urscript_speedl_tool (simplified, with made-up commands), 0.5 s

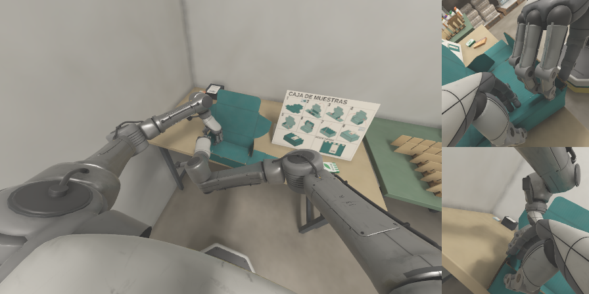R -94 575 483, -4 86 51, 12 -50 86, 36, tips 14 25 134, 24 77 135, 6 77 135, -11 77 131. L -57 608 566, -19 98 3, -89 -18 42, 38, tips 14 -23 134, 25 -76 135, 6 -78 134, -11 -73 131. Base. Camera 1439, 0 76 65, 100 0 0

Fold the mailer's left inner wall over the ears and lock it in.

right: speedl(in_tool([-0.003, -0.001, 0.009, -0.22, 0.09, -0.05]), a=5)
right: rq_move(167)
right: set_thumb([0.000, 0.000, 0.000])
right: set_index([0.002, -0.001, 0.000])
right: set_middle([0.000, 0.000, 0.000])
right: set_ring([0.000, 0.000, 0.000])
left: speedl(in_tool([0.008, 0.008, -0.042, 0.43, -0.09, -0.13]), a=5)
left: rq_move(144)
left: set_thumb([-0.001, 0.009, 0.000])
left: set_index([0.000, -0.008, 0.000])
left: set_middle([0.000, -0.008, 0.000])
left: set_ring([0.000, -0.009, 0.000])
set_base([0.000, 0.000, 0.000])
